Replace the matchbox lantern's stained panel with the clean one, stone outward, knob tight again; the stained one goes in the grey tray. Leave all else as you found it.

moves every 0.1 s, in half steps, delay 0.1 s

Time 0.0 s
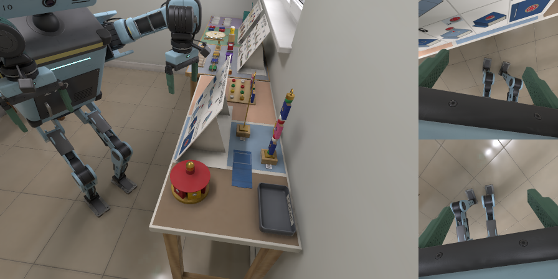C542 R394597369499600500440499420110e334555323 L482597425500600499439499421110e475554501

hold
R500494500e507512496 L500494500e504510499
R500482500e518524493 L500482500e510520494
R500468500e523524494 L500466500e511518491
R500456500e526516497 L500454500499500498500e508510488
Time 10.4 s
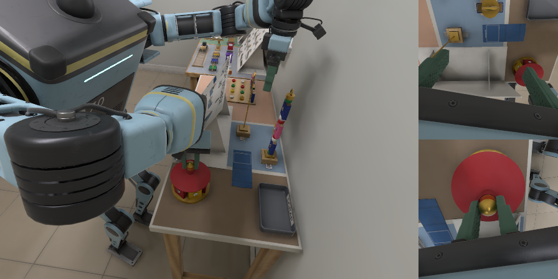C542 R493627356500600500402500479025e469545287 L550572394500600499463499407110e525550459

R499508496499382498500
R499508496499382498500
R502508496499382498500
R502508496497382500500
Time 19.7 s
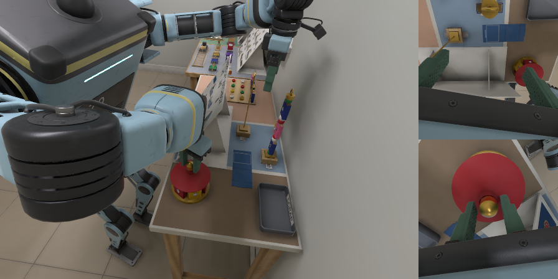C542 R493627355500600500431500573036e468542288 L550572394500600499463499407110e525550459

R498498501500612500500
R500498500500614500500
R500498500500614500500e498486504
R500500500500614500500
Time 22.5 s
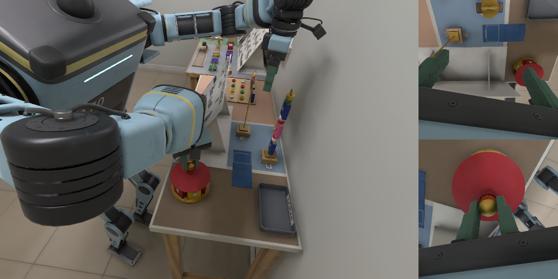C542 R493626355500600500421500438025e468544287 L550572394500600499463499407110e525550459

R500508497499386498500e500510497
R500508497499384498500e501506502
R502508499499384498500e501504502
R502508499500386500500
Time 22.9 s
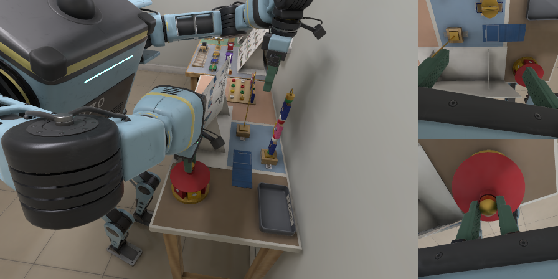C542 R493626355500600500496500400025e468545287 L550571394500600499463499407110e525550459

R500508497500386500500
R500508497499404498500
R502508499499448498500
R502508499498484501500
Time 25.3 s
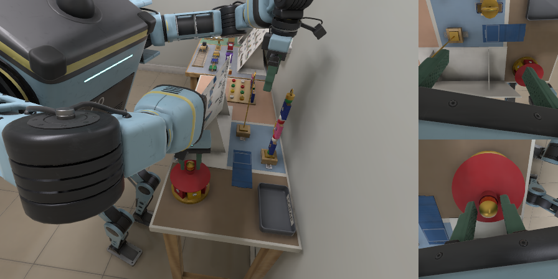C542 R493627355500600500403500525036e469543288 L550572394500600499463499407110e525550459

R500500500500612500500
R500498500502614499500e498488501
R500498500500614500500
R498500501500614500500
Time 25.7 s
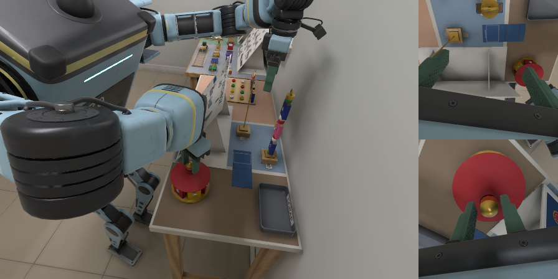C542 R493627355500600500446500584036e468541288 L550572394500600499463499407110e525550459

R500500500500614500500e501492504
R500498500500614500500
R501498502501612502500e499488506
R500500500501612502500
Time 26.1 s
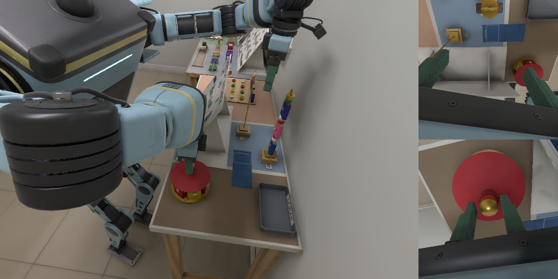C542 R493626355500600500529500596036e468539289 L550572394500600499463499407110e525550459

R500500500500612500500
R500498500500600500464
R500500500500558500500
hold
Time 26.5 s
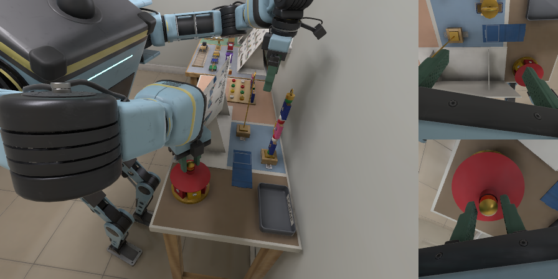C542 R493626355500600500587500550025e468538290 L550572394500600499463499407110e525550459

hold
R500502500500484500500
R500504500500440500500e501502502
R500506500500400500500
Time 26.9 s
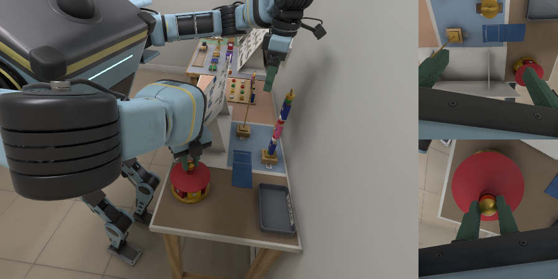C542 R493626355500600500583500556025e468538290 L550572394500600499463499407110e525550459

R500508500500386500500
R499510498500384500500
R499510498500384500500e502512496
R499510498499384498500e502506499
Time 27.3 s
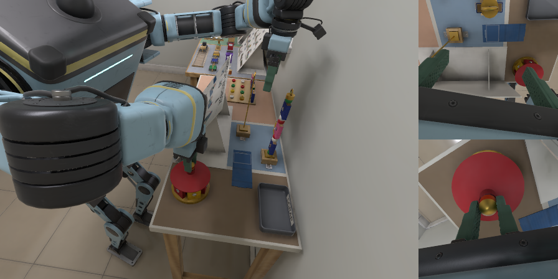C542 R493626355500600500514500599025e468540289 L550572394500600499463499407110e525550459

R499510498499386498500e500508497
R499510498500386500500e501514494
R499510498500384500500e502512499
R499510498500384500500
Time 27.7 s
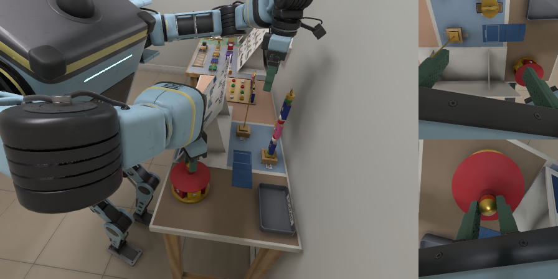C542 R493626355500600500434500575025e468541288 L550572394500600499463499407110e525551459

R499510498498386501500
R499510498499386498500
R499510498499386498500e500508497
R500510497498384501500e503506503
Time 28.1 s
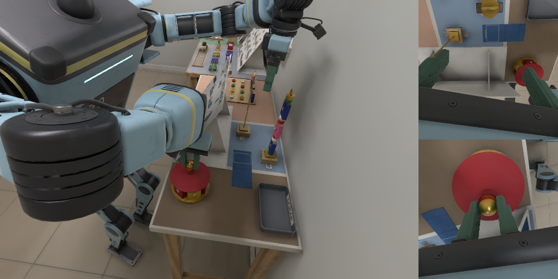C542 R493626355500600500400500500025e468543287 L550572394500600499463499407110e525550459

R500510497498384501500e502510499
R500510497499384498500e500510497
R500508497499386498500e500510497
R500510497500386500500e500510497
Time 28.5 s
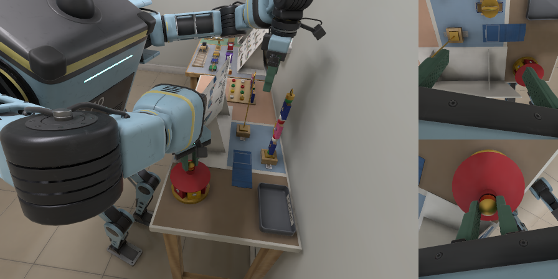C542 R493626355500600500435500424025e468544287 L550572394500600499463499407110e525550459

R500510497500386500500e500510497
R502510499499386498500e501504502
R502508499499384498500
R500508497497384500500
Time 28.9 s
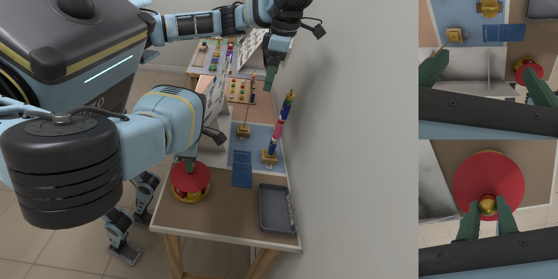C542 R493626355500600500514500401025e468545287 L550571394500600499463499407110e525550459

R500508497498400501500
R499508498500442500500
R499508498500480500500
hold
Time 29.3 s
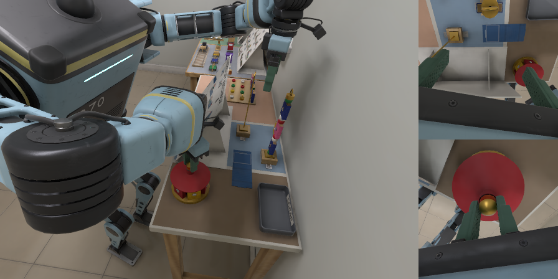C542 R493626355500600501565500424025e468546286 L550572394500600499463499407110e525550459

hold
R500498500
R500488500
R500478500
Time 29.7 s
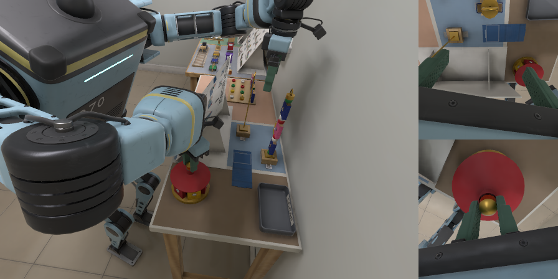C542 R493625355500600500566500425025e468546286 L550572394500600499463499407110e525550459

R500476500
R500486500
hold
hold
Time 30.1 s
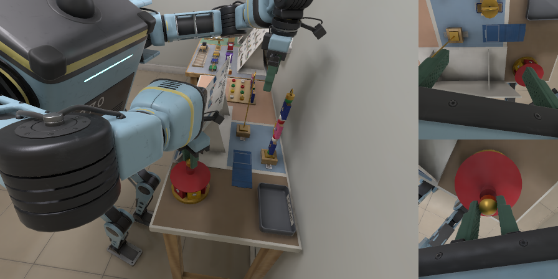C542 R493622355500600500566500425026e468544286 L550572394500600499463499407110e525550459

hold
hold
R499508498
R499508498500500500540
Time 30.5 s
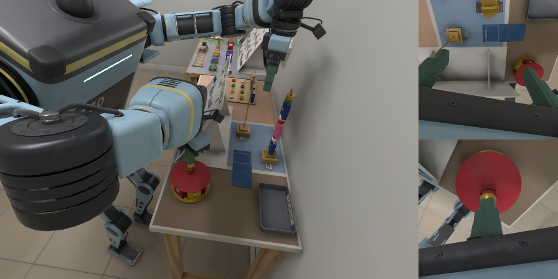C542 R493621355500600500566500425000e467543286 L550572394500600499463499407110e525550459

R499508498500500500540
R499508498500500500538
hold
hold
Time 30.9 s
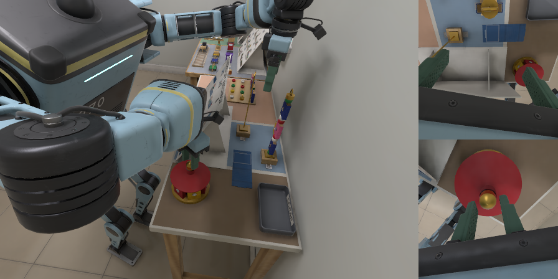C542 R493622355500600500566500425042e467544286 L550572394500600499463499407110e525550459

hold
R500500500500504500500
R501504502500516500500e502494506
R501510502500528500500
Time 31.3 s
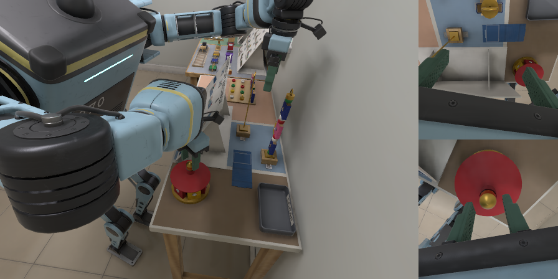C542 R493622355500600500562500422042e467543286 L550572394500600499463499407110e525551459

R500514500500542500500
R500516500500550500500
R500514500500542500500
R500510500500528500460
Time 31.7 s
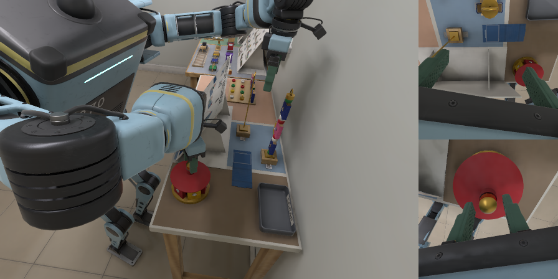C542 R493625355501600500534500406042e468545287 L550572394500600499463499407110e525551459

R500504500500514500460
R500502500500504500464
hold
R499500498500510500500
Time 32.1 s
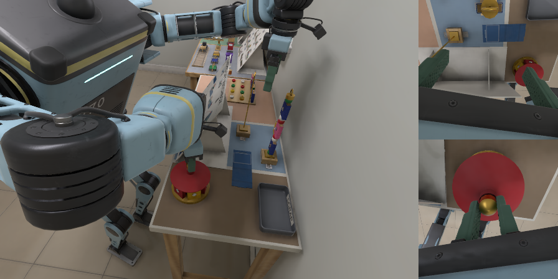C542 R493626355501600500528500404025e468545287 L550572394500600499463499407110e525551459

R500504500501546502500e501494504
R500506500501578502500
R500508500500590500500
R499508498501580502500
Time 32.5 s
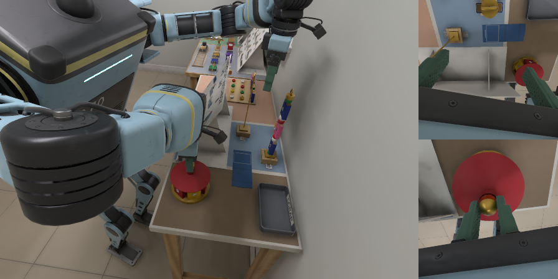C542 R493626355501600499480500402025e468544287 L550572394500600499463499407110e525550459

R499508498501548502500
R499508498500504500500
R499508498500452500500
R500508500500416500500e501504502
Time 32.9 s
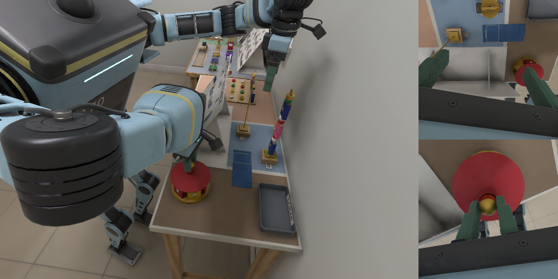C542 R493626355500600500475500403025e468544287 L550572394500600499463499407110e525550459

R500508500500400500500e501504502
R499508498500398500500e501508502
R499508498500398500500e500512497
R499508498500410500500e500510497
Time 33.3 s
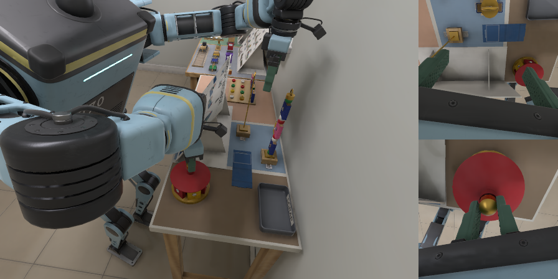C542 R493626355500600500547500412025e468545287 L550572394500600499463499407110e525550459

R500508497500448500500e501504502
Re501504502
hold
hold
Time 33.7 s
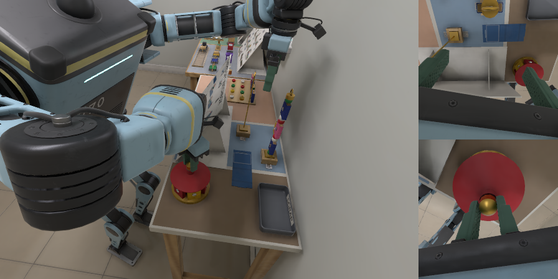C542 R493626355500600501566500425025e468545286 L550572394500600499463499407110e525551459

R500498500
R500488500
R500478500
R500476500
R500484500
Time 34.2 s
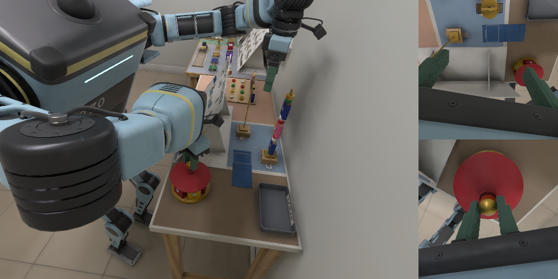C542 R493623355500600501566500425025e467543286 L550572394500600499463499407110e525551459

hold
hold
hold
R492502491500502500500
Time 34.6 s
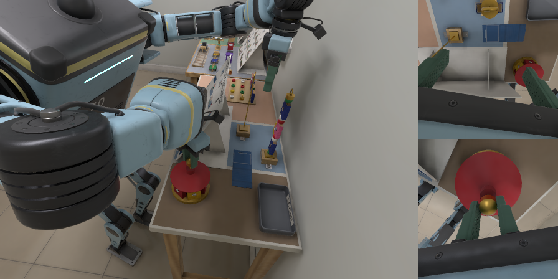C542 R493621355500600501566500425025e467543286 L550572394500600499463499407110e525551459

R485506476500504500500
R472522453500510500500
R459538435500516500500e462510445
R454548426500518500500
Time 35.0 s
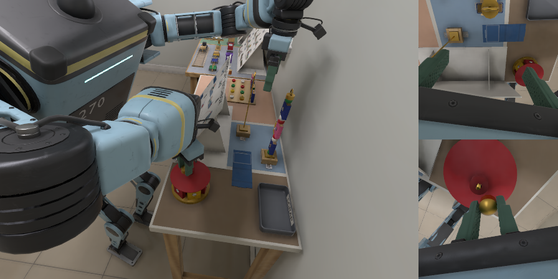C542 R487626346500600501560500420025e462544278 L550572394500600499463499407110e525551459

R454550426498516501500
R461564441498514501500
R474576459500512500500
R488576479500508500500
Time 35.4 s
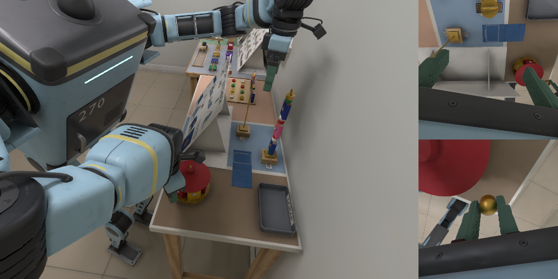C542 R479640333500600500551500414025e454552268 L550572394500600499463499407110e525551459

R496566493e507536505
R500552500499502498500
R500536500499502498521
R500518500
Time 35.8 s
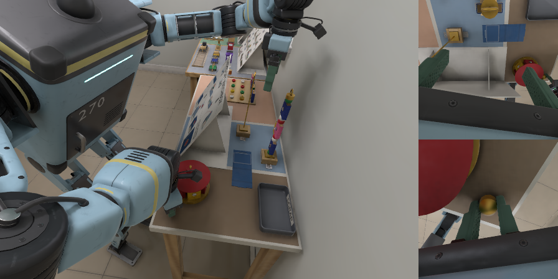C542 R479652332500600500549500413033e455559269 L550572394500600499463499407110e525551459

hold
R500500500
hold
hold
R500478500
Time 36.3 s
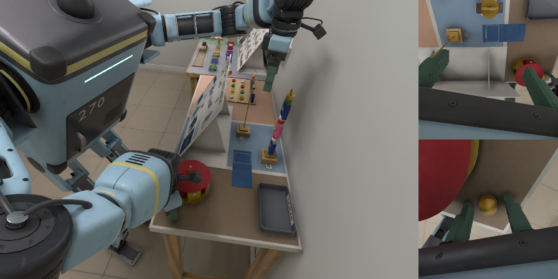C542 R479652332500600500549500413046e456559269 L550572394500600499463499407110e525551459

R501452502
R504424505500504500500
R507408515501512502500
R525416542501520502500e522450529
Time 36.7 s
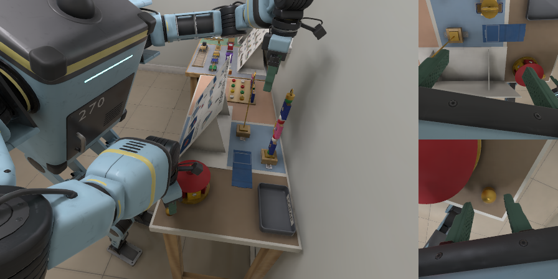C542 R480637333500600500545500411046e454551268 L550572394500600499463499407110e525550459

R542434569500526500500e549460558
R551444585500528500500
R548452582501528502500
R537462563500522500500
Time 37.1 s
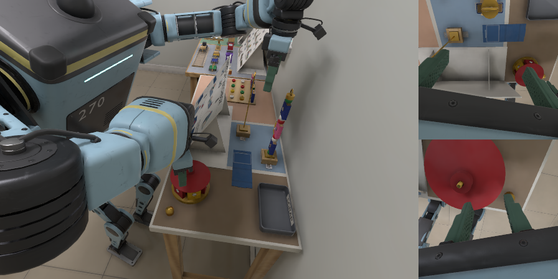C542 R489624350500600500526500404046e464544281 L550572394500600499463499407110e525550459

R525474542500514500500
R512488521
R505498506
hold
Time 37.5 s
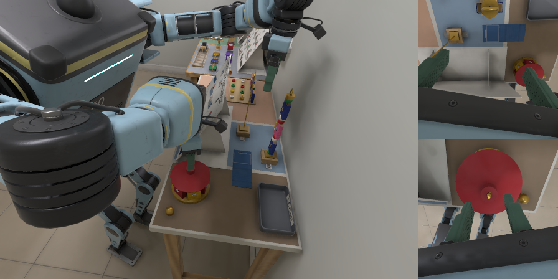C542 R493621356500600500520500402046e468543286 L550572394500600499463499407110e525550459

R500500500
R500502500500502500500
R502512499
R503526497500500500500
R503534497
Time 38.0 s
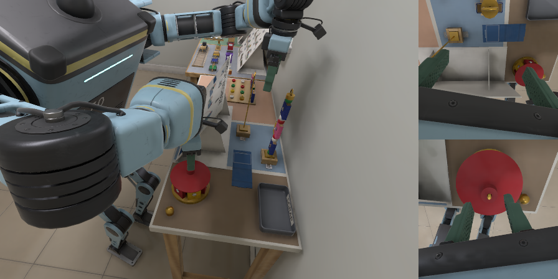C542 R493623355500600500519500402046e468545286 L550572394500600499463499407110e525550459

R503534497
R502530499e505512506
R500524500
R500514500
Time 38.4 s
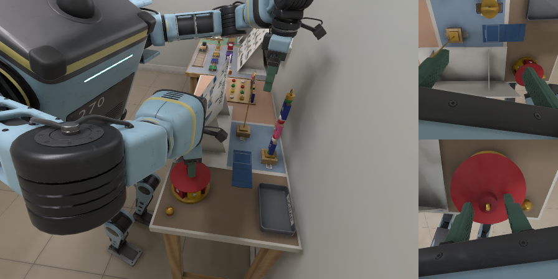C542 R493630355500600500520500402046e469548287 L550572394500600499463499407110e525550459

hold
R500500500
R500500500500500500460
R500500500500500500460
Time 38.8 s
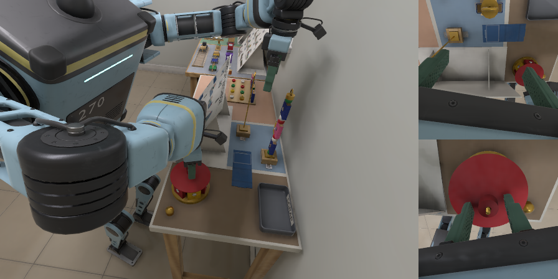C542 R493631355500600500520500402040e469548287 L550572394500600499463499407110e525550459

R500500500500500500460
hold
hold
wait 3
R500482500
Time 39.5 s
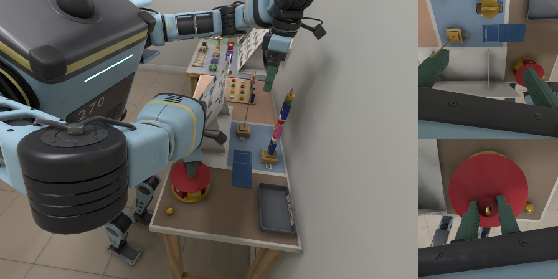C542 R493631355500600500520500402027e469548287 L550572394500600499463499407110e525550459

R500462500
R500450500
R502448499
R514444491500502500500
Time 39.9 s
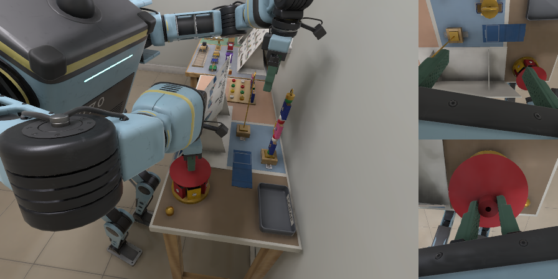C542 R494621355500600500520500402027e468543286 L550572394500600499463499407110e525550459

R530444480500506500500
R557464463500512500500e491484492
R581486450500516500500e497498497
R592500444500518500500e503510497
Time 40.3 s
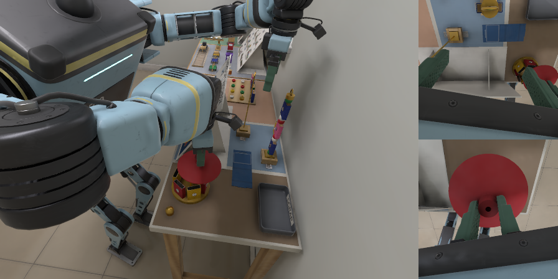C542 R508613346500600500510500401027e466540284 L550572394500600499463499407110e525550459

R589506444500518500500e507516505
R577528452499516498500
R560556463499512498500
R533586480
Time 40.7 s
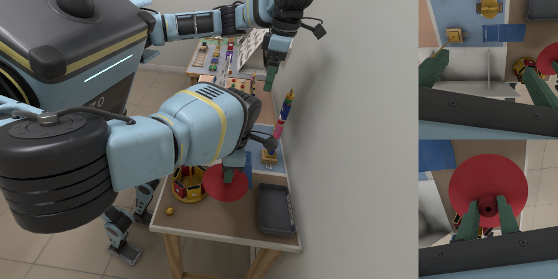C542 R522619338499600500500500400027e468546286 L550572394500600499463499407110e525550459

R510600494
R500604500
R500596500
R500574500
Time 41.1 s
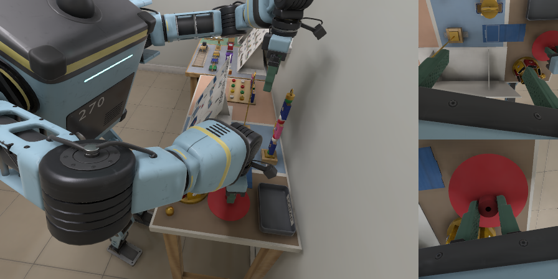C542 R523641337500600500500500400027e470559288 L550572394500600499463499407110e525550459

R501546502502502499520
R500522500
R498508501500500500500
hold
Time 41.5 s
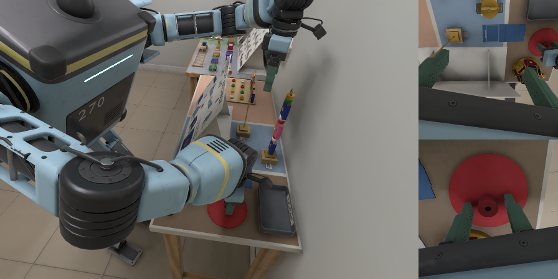C542 R523647337500600500499500400047e470563289 L550572394500600499463499407110e525550459

R500500500
hold
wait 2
R500482500
R497462503499500498503e499468496
